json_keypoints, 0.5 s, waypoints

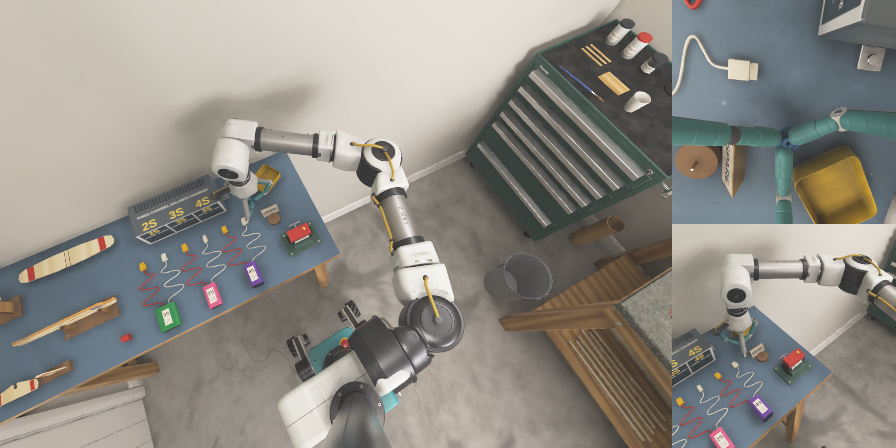R 629 -11 8, 10 3 -99, 89 -45 8, 8, tips 0 -9 167, 10 6 167, -9 5 167. Camera 137 -33 891, 31 -18 -93, -51 -86 0
{"arm": {"points": [616.0, -14.0, 127.0, 616.1, -4.2, 6.6, 641.0, -16.9, 8.8], "thumb": [0.0, -9.4, 166.6], "index": [10.0, 5.7, 166.7], "middle": [-8.9, 5.3, 166.6]}}

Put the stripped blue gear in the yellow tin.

{"arm": {"points": [652.0, -71.2, 143.9, 665.9, -59.9, 24.6, 687.7, -69.2, 28.7], "thumb": [0.0, 5.4, 156.5], "index": [-9.2, -5.5, 154.9], "middle": [8.9, -5.1, 154.9]}}
